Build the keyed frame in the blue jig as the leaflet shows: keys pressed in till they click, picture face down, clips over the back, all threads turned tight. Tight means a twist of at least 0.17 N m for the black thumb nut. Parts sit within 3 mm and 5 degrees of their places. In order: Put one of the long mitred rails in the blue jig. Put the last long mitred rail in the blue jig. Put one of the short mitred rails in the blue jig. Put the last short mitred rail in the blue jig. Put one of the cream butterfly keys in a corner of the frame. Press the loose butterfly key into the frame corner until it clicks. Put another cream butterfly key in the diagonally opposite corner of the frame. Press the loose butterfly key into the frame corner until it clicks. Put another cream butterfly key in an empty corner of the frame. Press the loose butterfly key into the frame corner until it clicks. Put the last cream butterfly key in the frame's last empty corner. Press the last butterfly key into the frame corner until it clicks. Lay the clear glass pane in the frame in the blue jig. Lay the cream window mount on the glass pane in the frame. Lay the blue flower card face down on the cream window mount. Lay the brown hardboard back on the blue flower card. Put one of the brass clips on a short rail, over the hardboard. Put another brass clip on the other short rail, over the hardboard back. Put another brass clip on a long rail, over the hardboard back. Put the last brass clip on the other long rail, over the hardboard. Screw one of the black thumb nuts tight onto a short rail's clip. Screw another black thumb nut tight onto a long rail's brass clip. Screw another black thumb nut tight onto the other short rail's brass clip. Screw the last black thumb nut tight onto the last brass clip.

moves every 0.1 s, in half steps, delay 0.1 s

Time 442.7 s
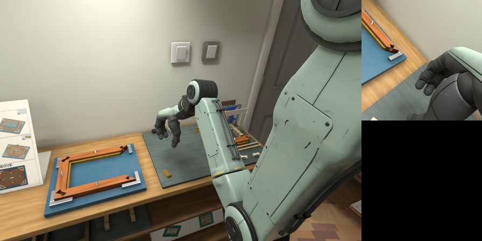C531 R499614401499600500440500580045t520524648i530588650m508588650r486548580e544596308

R627502538499552497500
R627502538499552497500
R629502539499552497500
R628502541499550497500
R629502539499550497500
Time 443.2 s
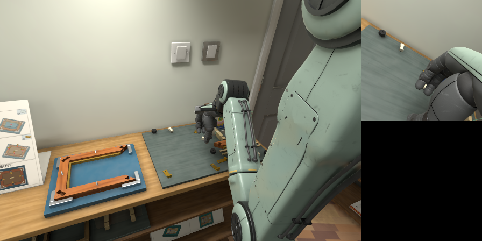C531 R533615412499600499484501599045t520524648i530588650m508588650r486548580e546597307

R629500539499552497500
R627502538499552497500
R615514535499546497500
R599528530499540497500
R571538522500530496500
